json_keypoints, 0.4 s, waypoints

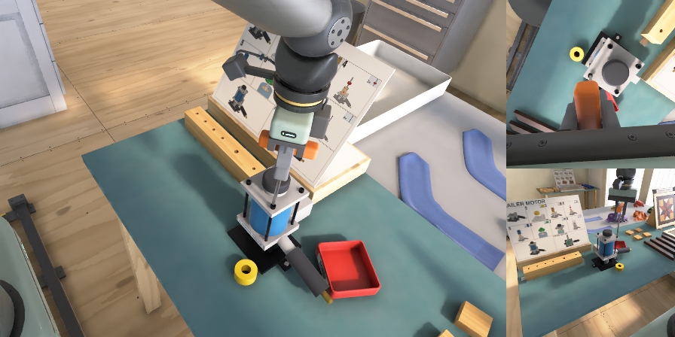R 502 -91 1097, 0 0 -100, 79 61 0, 19. Camera 200 -342 1474, 49 51 -71, 78 -62 9
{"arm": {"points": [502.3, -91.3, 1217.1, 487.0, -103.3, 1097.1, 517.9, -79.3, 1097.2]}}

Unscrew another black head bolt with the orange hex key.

{"arm": {"points": [500.2, -92.3, 1216.9, 490.9, -89.5, 1096.9, 510.1, -95.1, 1096.9]}}
